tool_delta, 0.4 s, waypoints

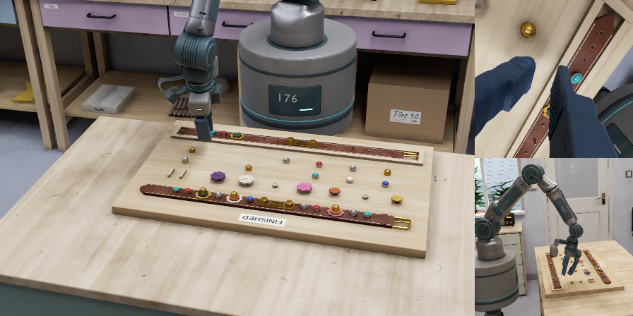R -105 811 1499, 3 95 31, 6 -31 95, 21. Camera 888, -2 51 86, 100 3 0

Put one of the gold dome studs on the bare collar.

R529478505498508479500
